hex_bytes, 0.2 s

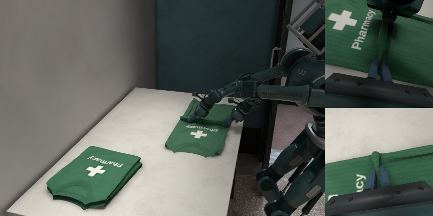R 146 838 1687, -62 76 17, 27 0 96, 10. L 336 839 1635, -62 76 19, 29 -1 96, 9. Base. Camera 1658, 0 41 91, 100 1 0

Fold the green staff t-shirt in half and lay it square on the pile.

7F98037F97F07FD811F34800800800800800800ED0800800800
